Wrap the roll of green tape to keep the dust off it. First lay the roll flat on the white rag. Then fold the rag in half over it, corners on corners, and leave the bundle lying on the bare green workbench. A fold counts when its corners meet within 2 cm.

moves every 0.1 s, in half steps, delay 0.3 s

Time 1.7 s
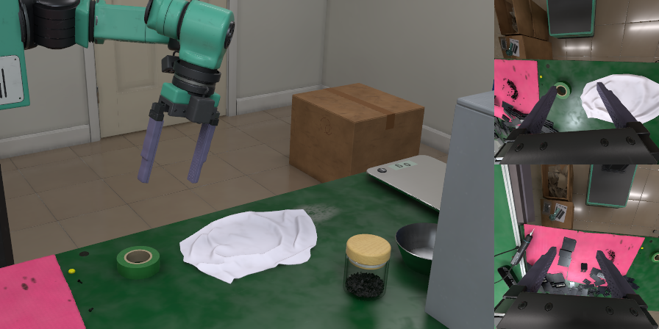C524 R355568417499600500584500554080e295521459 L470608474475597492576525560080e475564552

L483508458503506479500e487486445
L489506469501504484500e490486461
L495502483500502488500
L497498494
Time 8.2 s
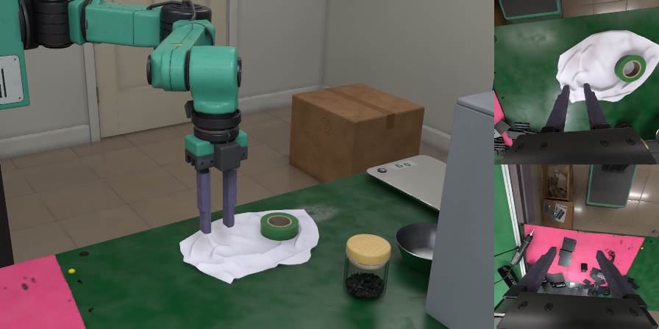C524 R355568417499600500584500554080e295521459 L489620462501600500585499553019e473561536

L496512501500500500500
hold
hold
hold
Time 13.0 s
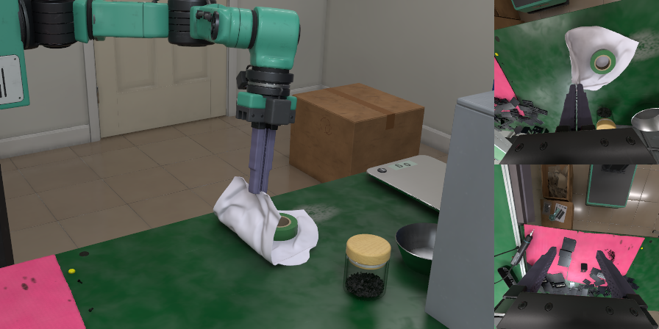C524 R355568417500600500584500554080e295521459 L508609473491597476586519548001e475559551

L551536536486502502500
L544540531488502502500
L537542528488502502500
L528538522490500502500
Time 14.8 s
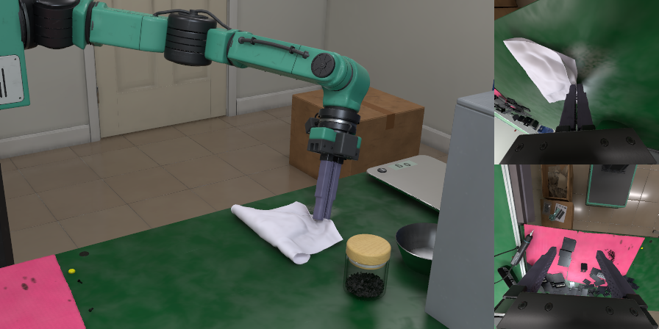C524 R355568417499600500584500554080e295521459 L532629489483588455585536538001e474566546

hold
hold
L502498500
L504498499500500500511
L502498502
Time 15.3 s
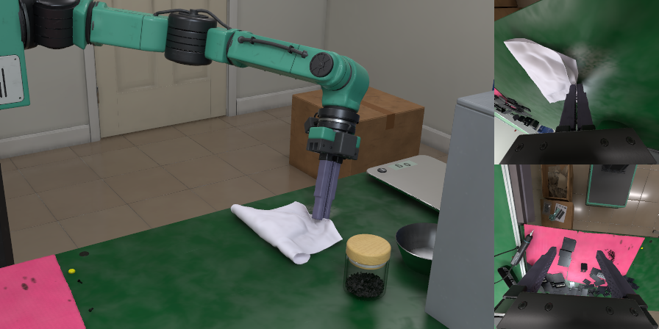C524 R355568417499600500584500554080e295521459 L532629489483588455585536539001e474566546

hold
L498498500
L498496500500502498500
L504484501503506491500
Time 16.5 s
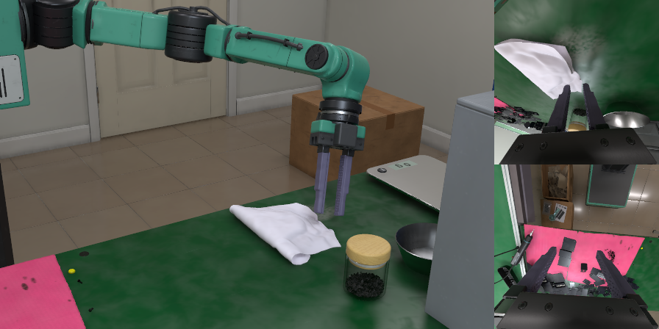C524 R355568417499600500584500554080e295521459 L535624485490588454596521520030e474565546

L496492466487526482505
L495494468488524486500
L496494474490520487500
L497496484494512491500
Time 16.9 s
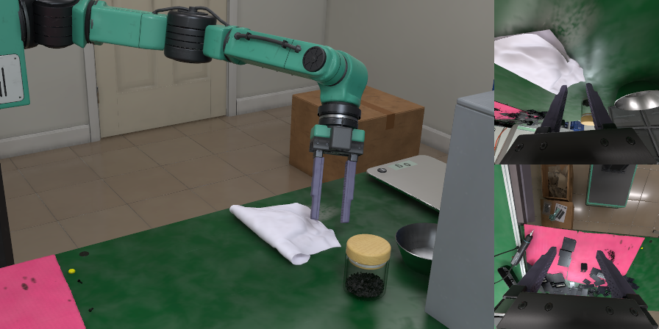C524 R355568417499600500584500554080e295521459 L534623477491585447600510499041e474565544

hold
hold
hold
L489508510502502500497
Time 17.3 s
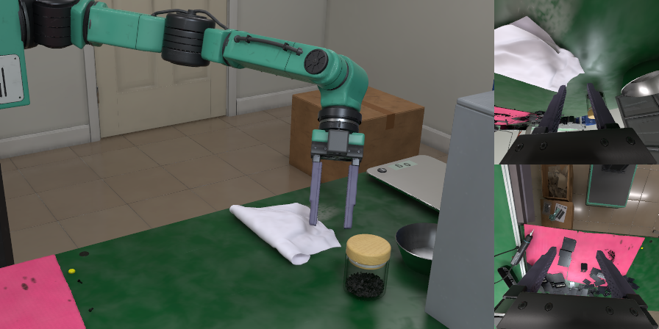C524 R355568417499600500584500554080e295521459 L534623472490582444599502486041e474565541

L482518515502506500500
L486524512502506500500
L491526508
L494528503
L496524503
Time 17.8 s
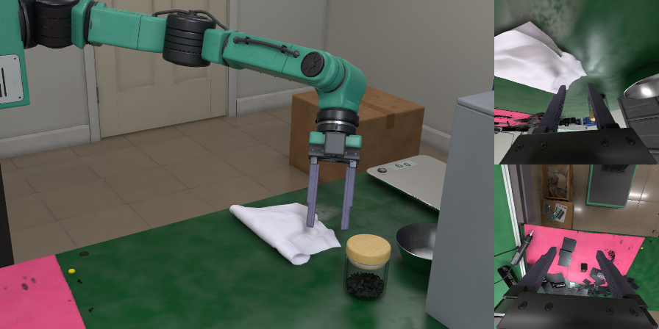C524 R355568417500600500584500554080e295521459 L533625474490583445599502484038e474566544

L496514501
hold
L496506503502500500490
L496506501502500500490
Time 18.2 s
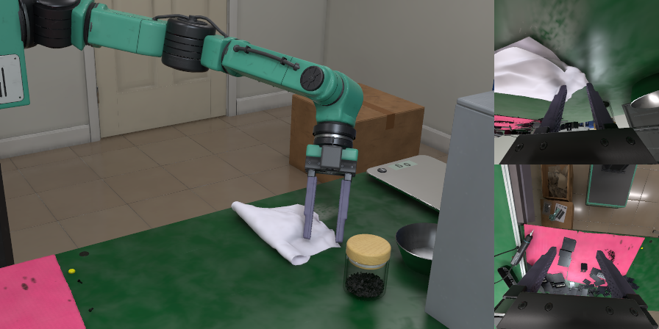C524 R355568417500600500584500554080e295521459 L532630475489583445599502483038e474568543

L496506501502500502490
hold
L496506503500500500490
L492506503500500500490
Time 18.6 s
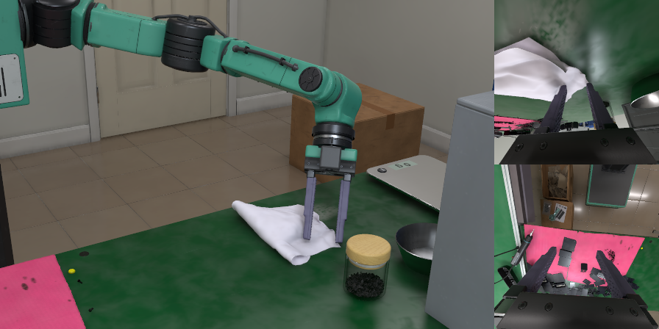C524 R355568417500600500584500554080e295521459 L532631474490583445599501483029e474568543

L490506504502500500494
L488506504
L487506504502502500491
L487504504500502502494
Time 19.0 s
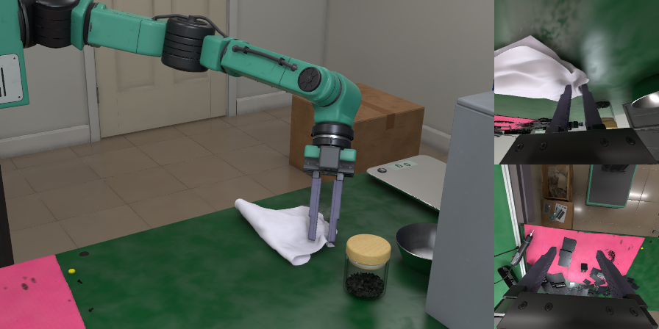C524 R355568417500600500584500554080e295521459 L531630474489582444599501483018e474569544

L488504504500500502495
L490504504
L488504504
hold
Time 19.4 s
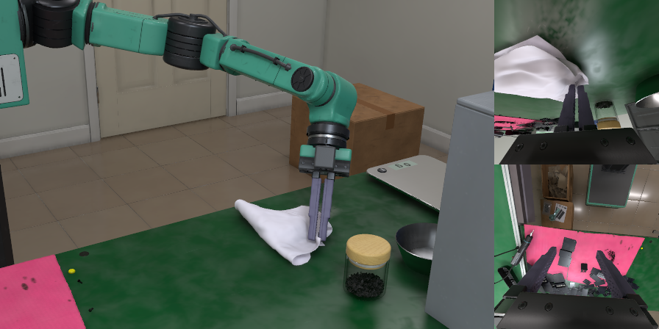C524 R355568417500600500584500554080e295521459 L529630475489583445598502483004e474569548

hold
hold
L496500503502502500511
L496494503502502500514
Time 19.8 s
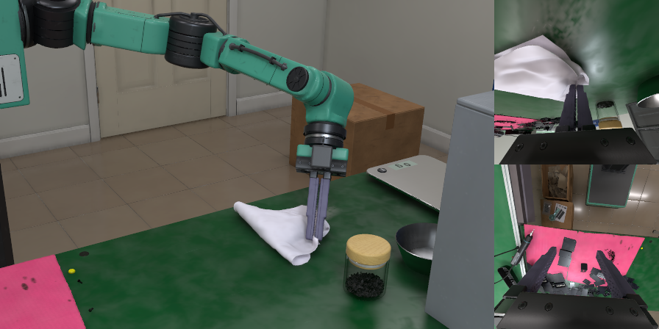C524 R355568417500600500584500554080e295521459 L528630475489582444599501483002e474568550

hold
L498492502500500500504
L498478502
L498458500500498500522
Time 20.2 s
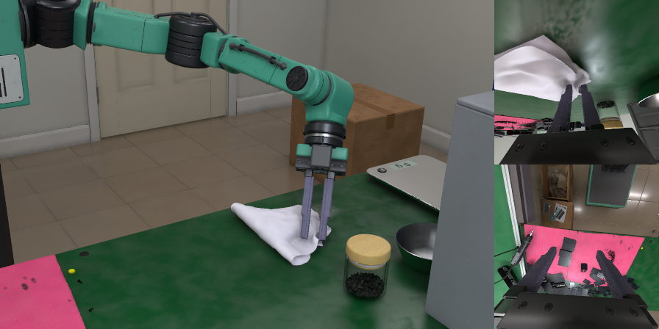C524 R355568417499600500584500554080e295521459 L528630475489583445598502482016e474568551

L497436505
L496420511500500500526
L498410523
L497410531500500500512
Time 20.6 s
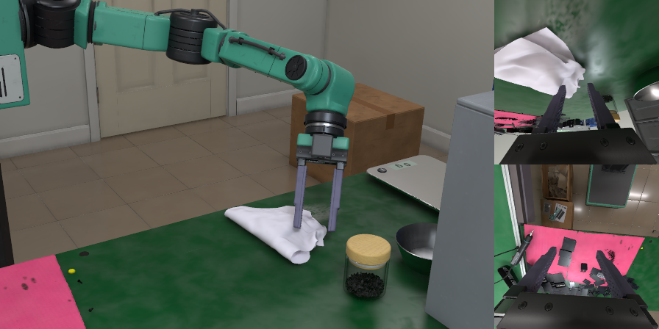C524 R355568417499600500584500554080e295521459 L528624475489583445599502483042e474567552

L495426531
L496446525500502502500
L496472513
hold
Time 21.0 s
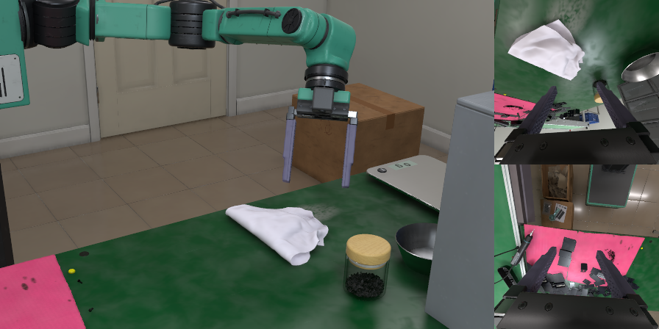C524 R355568417499600500584500554080e295521459 L528606480490583445599501484080e474562557

hold
hold
L496508511505490503493
L493518519510478509484
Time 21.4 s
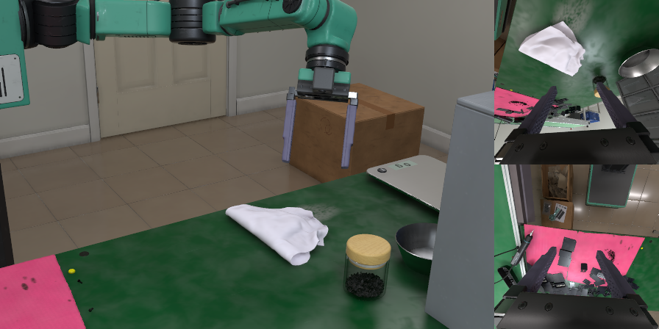C524 R355568417499600500584500554080e295521459 L528601483489583445598502483080e474560559

L492524526514472510500
L490526528514470512492
L490528528514470512500
L490528528516470512492
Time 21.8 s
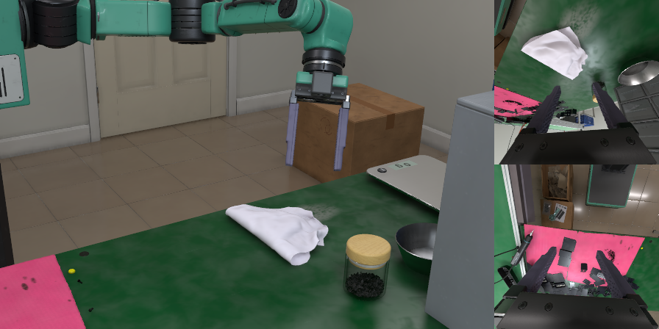C524 R355568417499600500584500554080e295521459 L527604485491585448600506493064e474560561

L490530526516472512500
L490532524514472512491
L493532521514470512500
L493532519514470512492
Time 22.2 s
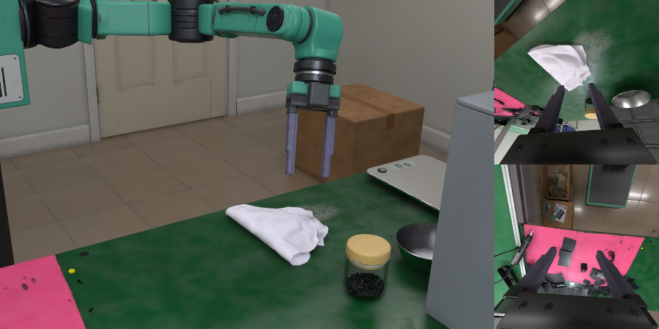C524 R355568417499600500584500554080e295521459 L526610491494590457598514517048e473561566

L494530515516472512500
L496530511516472512493e504502485
L497528507514472510500e505498483
L496524503511476508500
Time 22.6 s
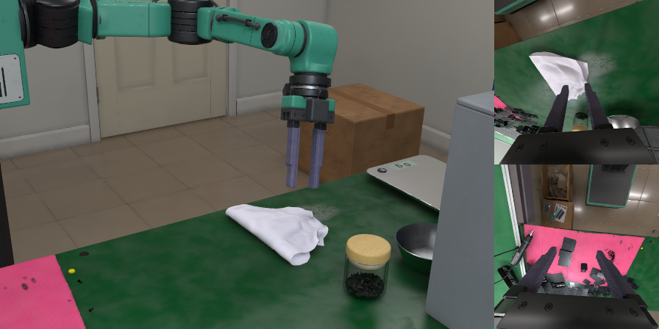C524 R355568417499600500584500554080e295521459 L525618495495594465590519539031e473561567

L496512503507486505500
hold
L498498502
hold
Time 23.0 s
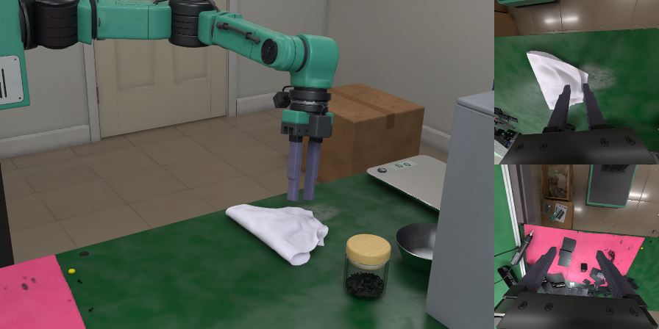C524 R355568417499600500584500554080e295521459 L524624496494596474579521557024e473562564

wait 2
L498510500503500495500
L498524498507500491500
L496528499508500489500
L496526501508500489500
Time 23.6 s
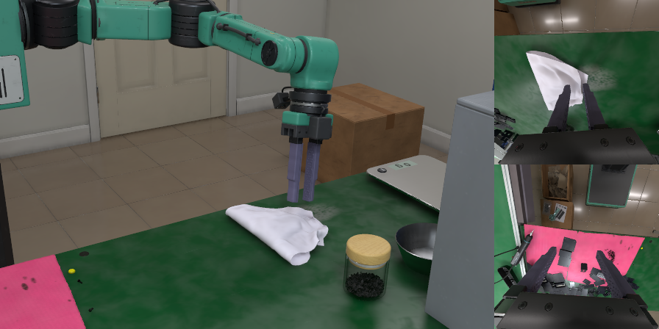C524 R355568417499600500584500554080e295521459 L524624496494596474579521558024e474562563

L498514502
hold
hold
L498498500500500500492
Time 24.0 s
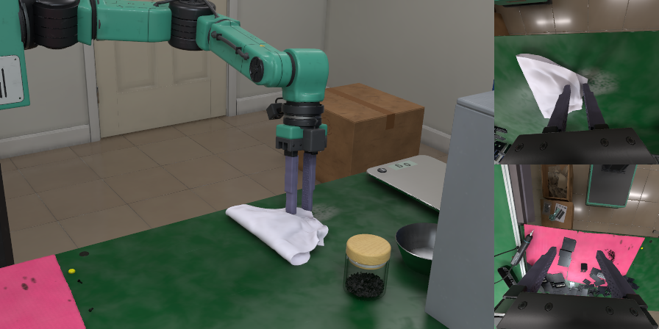C524 R355568417499600500584500554080e295521459 L524629496501598479580512558024e473563564

hold
L500498500
hold
L498498502500500500493
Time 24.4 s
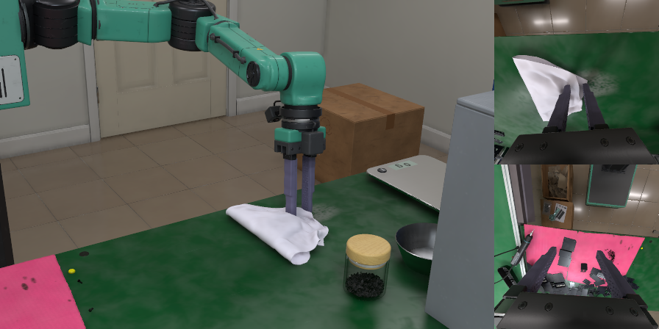C524 R355568417499600500584500554080e295521459 L524630496502598480580511559016e473563564

L501498504
L503498506500500498495
L505498505
L505498505500500500500
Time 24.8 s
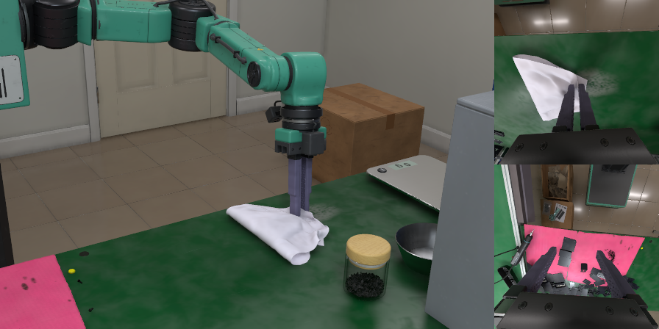C524 R355568417499600500584500554080e295521459 L524630496501598480580511559008e473563564

hold
hold
hold
hold
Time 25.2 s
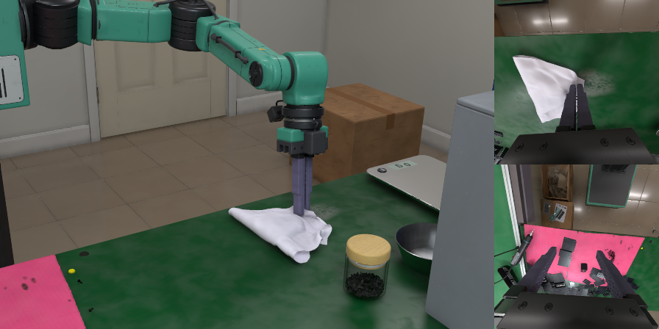C524 R355568417499600500584500554080e295521459 L525630497502598480580510559001e473563564

L504496499497510507500
L508496499492520513500
L508498497490522516500
L506498497490520514500
L504496497493514509500
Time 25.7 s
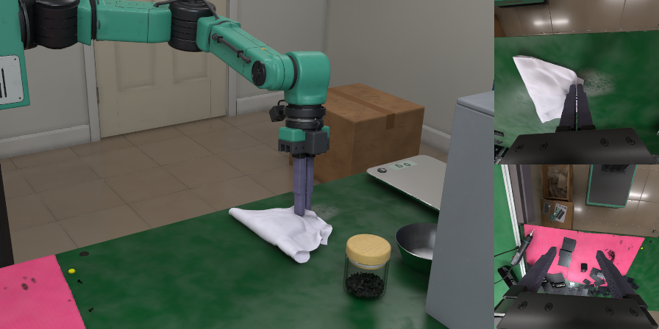C524 R355568417500600500584500554080e295521459 L526630497499598479582512556001e474563562

L500496500
hold
hold
L503496504500500498511
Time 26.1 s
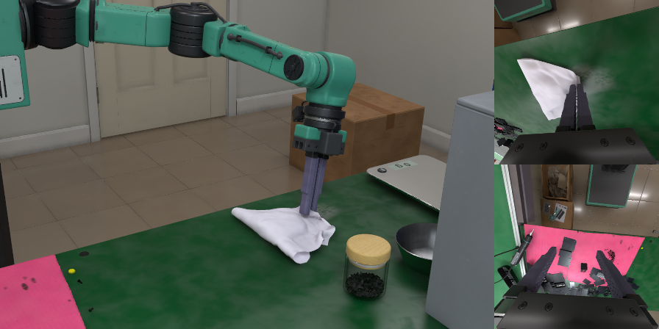C524 R355568417499600500584500554080e295521459 L528630496486596474587524543001e475564554

L505494505500500500512
L503494504500500500500
L500494502
L503482506500502498500
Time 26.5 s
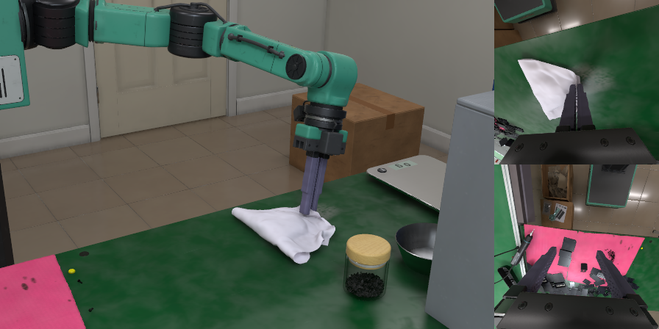C524 R355568417500600500584500554080e295521459 L528630496486596474587524543001e475564554

L505466507500504498524
L505448507500508498500
L505432503499510496529
L504418497499512496500
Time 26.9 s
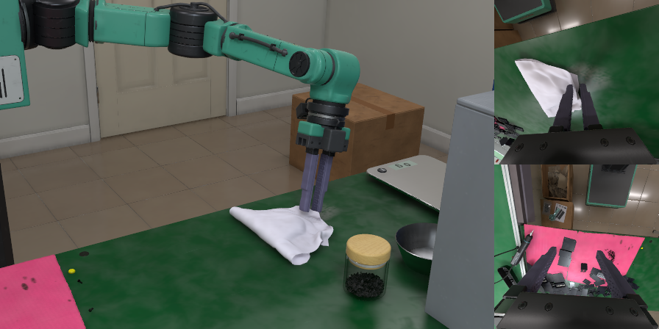C524 R355568417499600500584500554080e295521459 L529628497486596474587524542013e475564554

L503414493497512496514
L503428491497510496500
L501448494500508498500
L499472496
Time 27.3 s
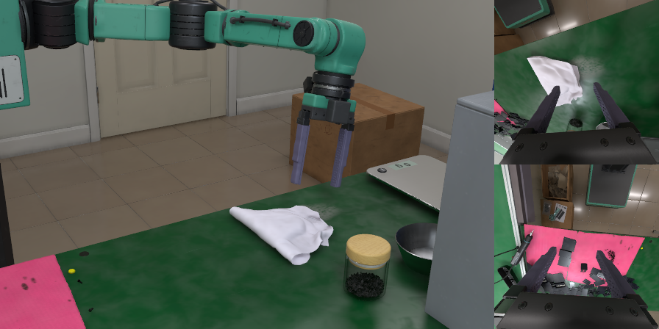C524 R355568417499600500584500554080e295521459 L531614498487596474591522536066e475560553

hold
L498498500
L498498502
hold
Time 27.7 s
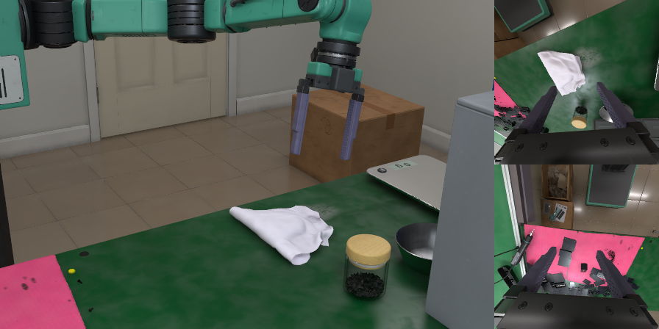C524 R355568417499600500584500554080e295521459 L531603496487596474593521530080e475557548

L498500498500500498490
L500508486495506495500
L503518469489512492472
L507526454484516486500
L509534444481518485484
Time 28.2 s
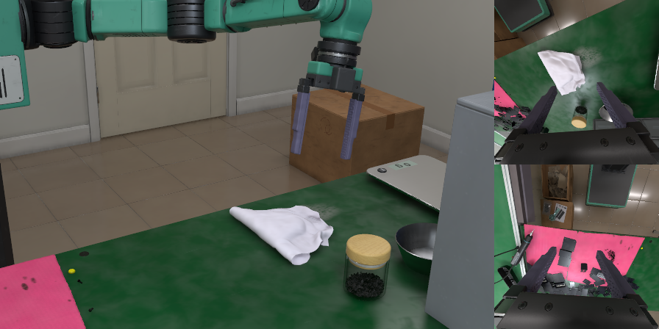C524 R355568417499600500584500554080e295521459 L531603496487596474593521530080e475557548

L510536440479520483500
L510538438479522483483
L509542444479522483500e495512481
L509544454479520483488e496516487
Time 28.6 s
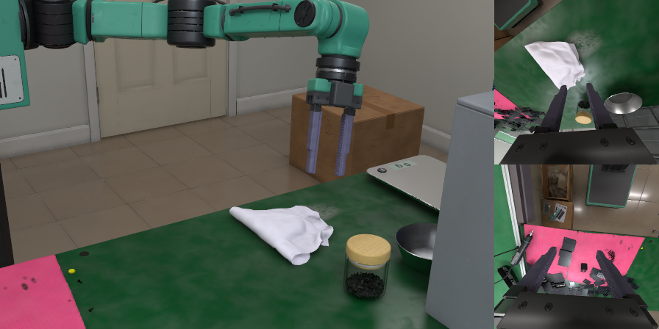C524 R355568417500600500584500554080e295521459 L533609487491593465597516518036e475560547

L506546473479520483500
L500546488481518485495
L498540498486512488500
L498534500491508493500
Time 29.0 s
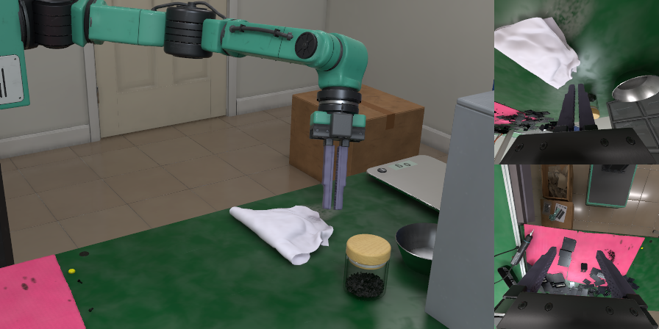C524 R355568417500600500584500554080e295521459 L535618475495588453600506501004e474563542

L496528501495504497500
L496524501
L492514503
L488504502
